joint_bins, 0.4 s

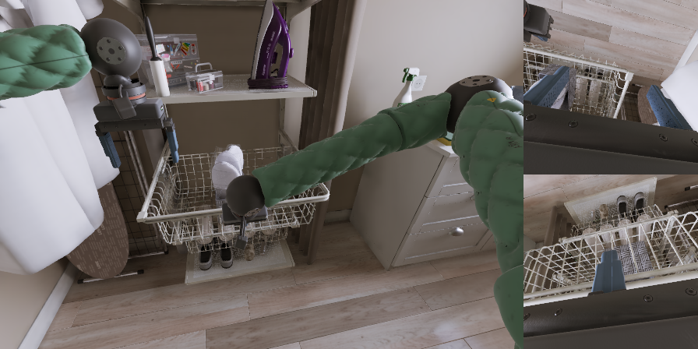R joints 105 36 -115 131 57 -75 103, 643 -59 124, 50 0 -87, 1 100 0, 0. L joints 109 47 -88 119 109 -97 74, 626 146 369, 0 0 -100, 0 100 0, 110. Torso joints 503. Camera 150 -16 607, 83 -16 -54, -19 -98 0

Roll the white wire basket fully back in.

127 127 128 127 128 128 128 0 128 128 128 128 128 128 128 255 128
